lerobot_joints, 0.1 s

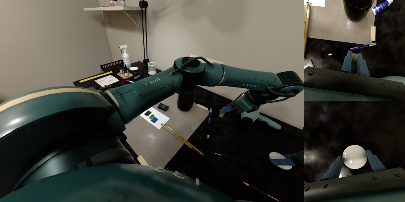R joints 93 39 -113 77 -74 55 -27, 574 -202 26, 15 26 -96, 87 -50 0, 64. L joints 94 -3 -100 49 -99 103 134, 571 60 123, 5 43 -90, 99 -11 0, 14. Torso joints 291. Base. Head 46 41. Camera 88 60 476, 52 54 -66, 72 -70 0
{"right_j1.pos": 93.3, "right_j2.pos": 38.6, "right_j3.pos": -112.8, "right_j4.pos": 76.9, "right_j5.pos": -74.0, "right_j6.pos": 54.9, "right_j7.pos": -27.3, "right_grip.pos": 59, "left_j1.pos": 94.0, "left_j2.pos": -3.3, "left_j3.pos": -99.9, "left_j4.pos": 48.9, "left_j5.pos": -98.8, "left_j6.pos": 103.0, "left_j7.pos": 133.8, "left_grip.pos": 13, "t1.pos": 290.6, "forward.pos": 0.0, "left.pos": 0.0, "turn_left.pos": 0.0, "pan.pos": 45.8, "tilt.pos": 41.4}

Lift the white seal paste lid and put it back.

{"right_j1.pos": 93.3, "right_j2.pos": 38.6, "right_j3.pos": -112.8, "right_j4.pos": 76.9, "right_j5.pos": -74.0, "right_j6.pos": 54.9, "right_j7.pos": -27.3, "right_grip.pos": 50, "left_j1.pos": 93.9, "left_j2.pos": -3.6, "left_j3.pos": -99.9, "left_j4.pos": 48.4, "left_j5.pos": -98.9, "left_j6.pos": 103.0, "left_j7.pos": 133.5, "left_grip.pos": 0, "t1.pos": 290.6, "forward.pos": -0.1, "left.pos": 0.2, "turn_left.pos": 0.0, "pan.pos": 45.8, "tilt.pos": 41.4}
